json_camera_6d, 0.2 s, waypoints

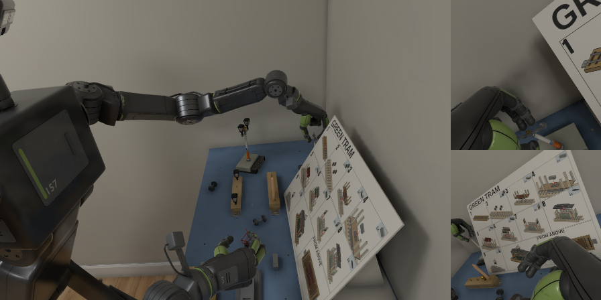R 33 199 669, 14 -17 97, 99 -7 -15, 30, tips 15 24 124, 24 69 125, 6 69 126, -10 40 66, -21 39 59. L 287 -40 974, 17 85 49, -98 18 4, 20, tips 14 -29 124, 24 -64 126, 7 -64 126, -10 -41 62, -22 -40 58. Base. Camera 635, -14 -86 -49
{"right": {"position": [0.033, 0.199, 0.669], "rotation": [-0.100, -0.982, -0.160, 0.985, -0.075, -0.154], "gripper": 0.030, "thumb": [0.015, 0.024, 0.124], "index": [0.024, 0.069, 0.125], "middle": [0.006, 0.069, 0.126], "ring": [-0.010, 0.040, 0.066], "little": [-0.021, 0.039, 0.059]}, "left": {"position": [0.287, -0.040, 0.974], "rotation": [0.058, 0.490, -0.870, -0.983, 0.181, 0.036], "gripper": 0.020, "thumb": [0.014, -0.029, 0.124], "index": [0.024, -0.064, 0.126], "middle": [0.007, -0.064, 0.126], "ring": [-0.010, -0.041, 0.062], "little": [-0.022, -0.040, 0.058]}, "base": [0.000, 0.000, 0.000]}

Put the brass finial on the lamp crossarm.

{"right": {"position": [0.033, 0.199, 0.670], "rotation": [-0.100, -0.982, -0.161, 0.985, -0.075, -0.155], "gripper": 0.030, "thumb": [0.015, 0.024, 0.124], "index": [0.024, 0.069, 0.125], "middle": [0.006, 0.069, 0.126], "ring": [-0.010, 0.040, 0.065], "little": [-0.021, 0.039, 0.059]}, "left": {"position": [0.287, -0.040, 0.974], "rotation": [0.058, 0.490, -0.870, -0.983, 0.181, 0.036], "gripper": 0.019, "thumb": [0.015, -0.030, 0.124], "index": [0.024, -0.063, 0.126], "middle": [0.007, -0.064, 0.125], "ring": [-0.010, -0.041, 0.064], "little": [-0.021, -0.039, 0.059]}, "base": [0.000, 0.000, 0.000]}
